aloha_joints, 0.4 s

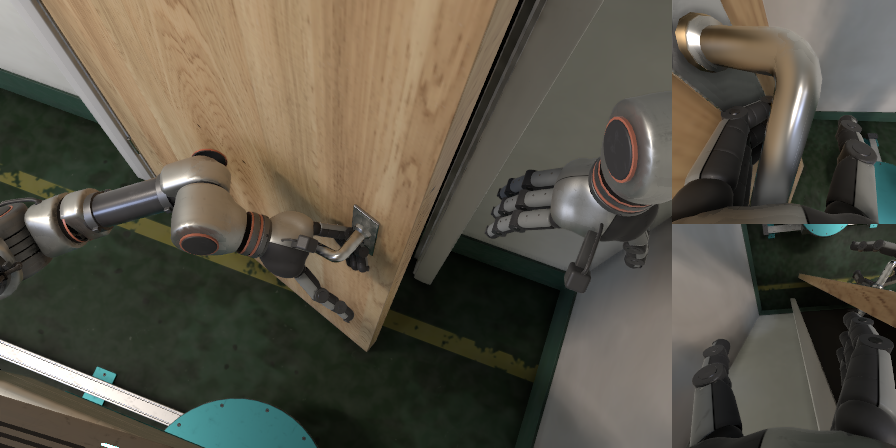R joints -24 134 32 98 -51 85 118, 476 -324 1197, 0 0 -100, 0 100 0, 126, tips 0 -75 145, 23 74 147, 0 74 147, -23 74 147. L joints 33 22 -51 113 -121 52 -124, 432 -110 932, 20 -87 -45, -96 -10 -25, 54, tips 0 76 145, 23 4 138, 0 4 138, -23 1 140. Torso joints 684. Camera 186 -167 1913, 28 10 -95, 36 -93 0
[0.572, 0.390, -0.897, 1.975, -2.104, 0.906, -2.157, 0.43, 0.000, 0.076, 0.145, 0.023, 0.004, 0.138, 0.000, 0.004, 0.138, -0.023, 0.001, 0.140, -0.419, 2.337, 0.561, 1.716, -0.888, 1.485, 2.061, 1.00, 0.000, -0.075, 0.145, 0.023, 0.074, 0.147, 0.000, 0.074, 0.147, -0.023, 0.074, 0.147, 0.684]

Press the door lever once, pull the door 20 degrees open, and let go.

[0.534, 0.395, -0.905, 2.004, -2.124, 0.892, -2.155, 0.43, 0.000, 0.076, 0.145, 0.023, 0.004, 0.138, 0.000, 0.004, 0.138, -0.023, 0.008, 0.135, -0.419, 2.332, 0.559, 1.716, -0.891, 1.485, 2.058, 1.00, 0.000, -0.075, 0.145, 0.023, 0.074, 0.147, 0.000, 0.074, 0.147, -0.023, 0.074, 0.147, 0.684]
